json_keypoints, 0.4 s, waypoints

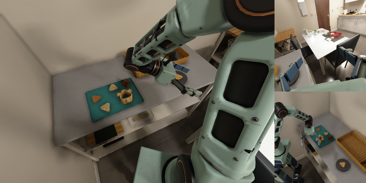R 385 0 312, 20 -90 -40, -96 -26 10, 138. Camera -8 153 695, 58 15 -80, 24 -97 0
{"arm": {"points": [360.4, 107.6, 359.7, 460.6, 20.7, 304.5, 308.8, -20.4, 319.8]}}

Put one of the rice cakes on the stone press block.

{"arm": {"points": [347.7, 203.2, 335.1, 459.5, 155.9, 258.3, 329.4, 70.1, 284.2]}}
